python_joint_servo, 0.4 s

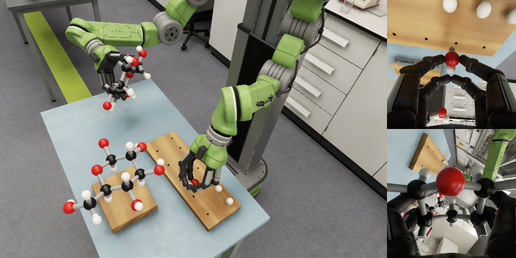R joints 13 16 7 79 142 -151 -52, 485 -62 178, -14 96 -25, -54 14 83, 92, tips 16 -58 146, 18 50 145, -18 51 145, -18 -51 145. L joints 17 -21 44 92 150 111 45, 502 294 87, 41 1 -91, -9 100 -3, 21, tips 19 19 147, 18 -18 147, -18 -7 143, -18 7 143. Torso joints 733. Base. Camera 781 573 716, -47 -50 -73, -78 62 8
right.servo_j([0.234, 0.278, 0.120, 1.378, 2.473, -2.635, -0.907])
right.gripper.move(0.092)
right.move_thumb(0.016, -0.058, 0.146)
right.move_index(0.018, 0.050, 0.145)
right.move_middle(-0.018, 0.051, 0.145)
right.move_ring(-0.018, -0.051, 0.145)
left.servo_j([0.289, -0.369, 0.763, 1.612, 2.622, 1.937, 0.778])
left.gripper.move(0.021)
left.move_thumb(0.019, 0.019, 0.147)
left.move_index(0.018, -0.018, 0.147)
left.move_middle(-0.018, -0.007, 0.143)
left.move_ring(-0.018, 0.007, 0.143)
torso.move(0.733)
base.move(0.000, 0.000, 0.000)

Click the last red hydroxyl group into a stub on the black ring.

right.servo_j([0.245, 0.233, 0.110, 1.537, 2.406, -2.730, -1.203])
right.gripper.move(0.077)
right.move_thumb(0.018, -0.022, 0.144)
right.move_index(0.018, 0.003, 0.138)
right.move_middle(-0.018, 0.002, 0.137)
right.move_ring(-0.017, -0.002, 0.138)
left.servo_j([0.231, -0.485, 0.990, 1.643, 2.562, 2.335, 0.817])
left.gripper.move(0.006)
left.move_thumb(0.019, 0.009, 0.143)
left.move_index(0.018, -0.004, 0.142)
left.move_middle(-0.018, -0.006, 0.142)
left.move_ring(-0.018, 0.005, 0.142)
